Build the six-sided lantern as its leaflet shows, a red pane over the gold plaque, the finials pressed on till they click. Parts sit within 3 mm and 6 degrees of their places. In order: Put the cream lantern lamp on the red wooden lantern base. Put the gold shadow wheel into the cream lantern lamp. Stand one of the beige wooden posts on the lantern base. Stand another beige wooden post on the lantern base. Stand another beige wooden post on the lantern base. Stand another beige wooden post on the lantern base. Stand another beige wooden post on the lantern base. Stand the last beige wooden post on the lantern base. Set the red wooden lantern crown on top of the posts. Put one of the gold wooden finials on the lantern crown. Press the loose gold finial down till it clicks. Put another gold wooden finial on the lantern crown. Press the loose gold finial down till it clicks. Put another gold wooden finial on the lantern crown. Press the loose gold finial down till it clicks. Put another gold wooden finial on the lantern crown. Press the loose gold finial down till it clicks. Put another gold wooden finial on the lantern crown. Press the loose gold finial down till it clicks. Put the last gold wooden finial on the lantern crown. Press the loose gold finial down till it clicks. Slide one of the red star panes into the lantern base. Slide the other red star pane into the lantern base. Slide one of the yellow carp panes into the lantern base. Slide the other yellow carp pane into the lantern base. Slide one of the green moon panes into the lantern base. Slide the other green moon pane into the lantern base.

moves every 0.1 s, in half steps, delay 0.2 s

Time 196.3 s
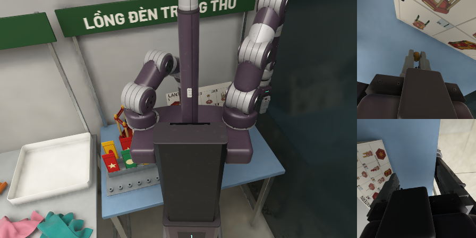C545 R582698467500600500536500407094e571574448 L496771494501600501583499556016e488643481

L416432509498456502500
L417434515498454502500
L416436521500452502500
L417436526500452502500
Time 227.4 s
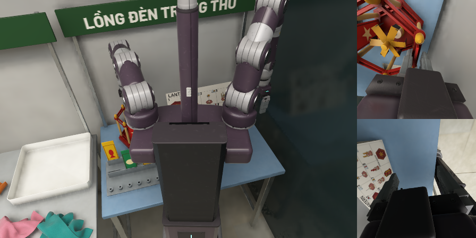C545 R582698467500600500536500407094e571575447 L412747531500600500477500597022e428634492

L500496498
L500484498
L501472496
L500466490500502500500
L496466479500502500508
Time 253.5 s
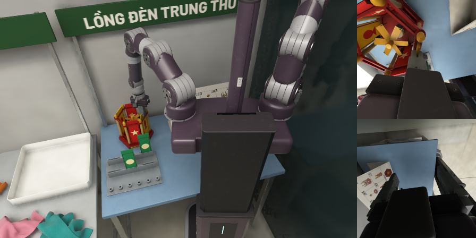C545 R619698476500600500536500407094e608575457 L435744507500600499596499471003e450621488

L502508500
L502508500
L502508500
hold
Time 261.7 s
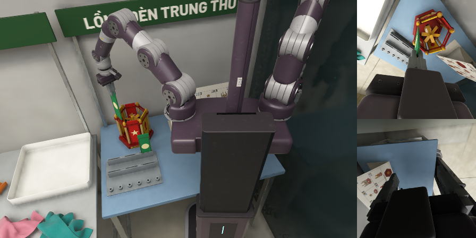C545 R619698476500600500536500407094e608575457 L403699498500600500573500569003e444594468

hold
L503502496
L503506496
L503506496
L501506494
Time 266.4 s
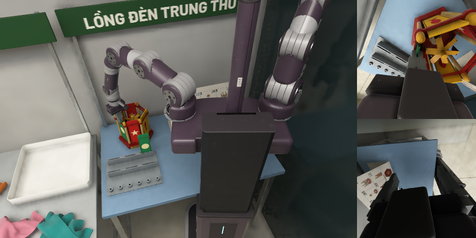C545 R619698476500600500536500407094e608575457 L403746498500600500573500568003e432629476

L500498498
hold
hold
L502498498500500500519
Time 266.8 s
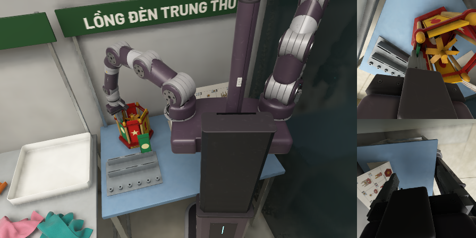C545 R619698476500600500536500407094e608575457 L403746498500600500573500568003e432629476

hold
hold
hold
hold
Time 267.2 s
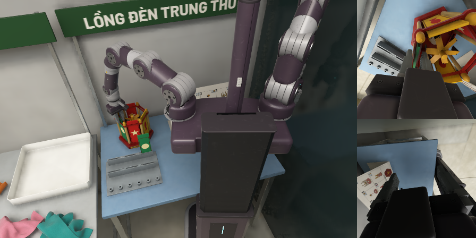C545 R619698476500600500536500407094e608575457 L403746498500600500573500568022e432629476

hold
L500482498
L501466496502498500500
L506462493500496500500
L515464487500490500508
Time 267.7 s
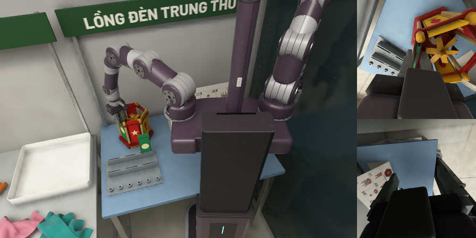C545 R619698476500600500536500407094e608575457 L403745498500600500573500568022e432628476

L532470472500472500500
L550476455500456500500
L565482442500446500500
L573488435500438500500
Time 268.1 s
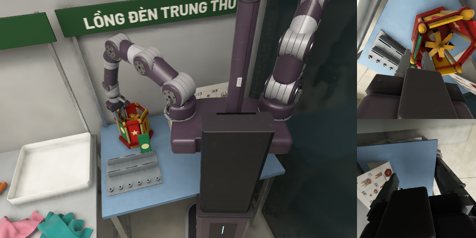C545 R619698476500600500536500407094e608575457 L407737493500600500562500578030e434617474

L577496436498436500500
L578504440498438498500
L575514444500440498500
L568522447500442500500
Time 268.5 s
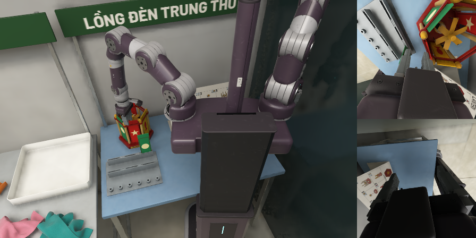C545 R619698476500600500536500407094e608575457 L423736481499600500521500598030e437611471

L558524455498452500500
Re500500498 L544524466500466498500e491526504
L527534479500480498500
L510542492500492500500
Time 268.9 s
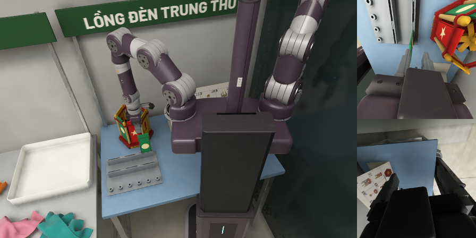C545 R619698476500600500536500407094e608575457 L435740471499600500484500599030e438613470

L502536498
L502524498500500500470
L502512498
hold
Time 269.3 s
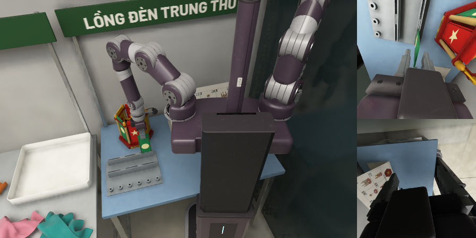C545 R619698476500600500536500407094e608575457 L439748469500600500475500597030e435621472

hold
hold
hold
L500486498
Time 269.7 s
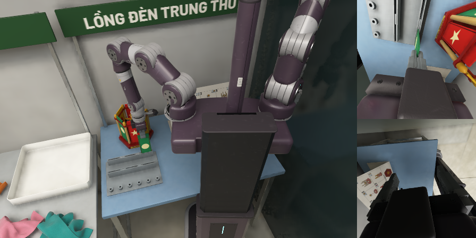C545 R619698476500600500536500407094e608575457 L439750469500600500475500597003e435623472

L500466498
L500436498
L502410502500502500500
L508400512500510500500
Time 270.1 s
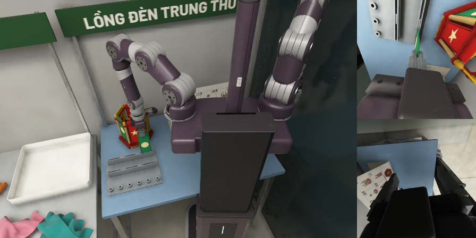C545 R619698476500600500536500407094e608575457 L439745469500600500475500597003e436619471

L515400526500522500500
L521410545498534500500
L524420562498544498500
L527428569498550500500
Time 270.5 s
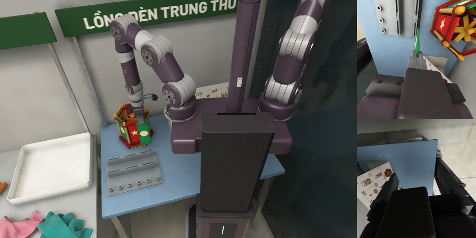C545 R619698476500600500536500407094e608575457 L441721475499600501490499600003e449595468

L530430574500552498500
L528424571500550498500
L522420570500546498500
L506424571500542498500
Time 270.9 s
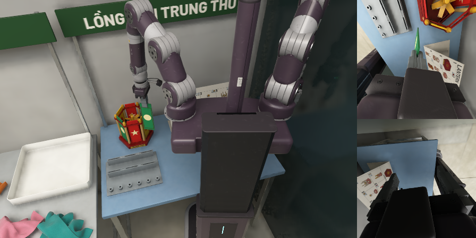C545 R619698476500600500536500407094e608575457 L447705490499600500527501596003e464583470

L489430575500538498500
L465446579502532498500
L446464583502526498500
L436484583502524500500
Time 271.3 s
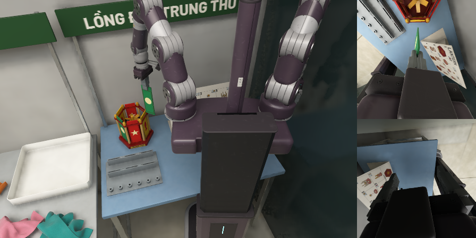C545 R620698476500600500536500407094e608575457 L447692504500600500551500586003e469579469

L437504577502526500500
L454528556502524500500
L473546533502520502500
L487540514502514502500
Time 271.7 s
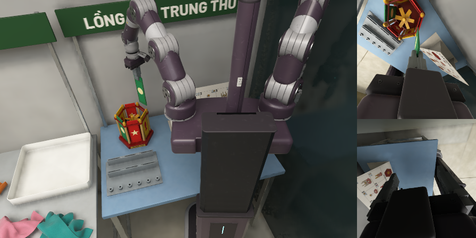C545 R619698476500600500536500407094e608575457 L433692522501600500567500574003e462589478

L497526504502510502500
L500512498
hold
hold
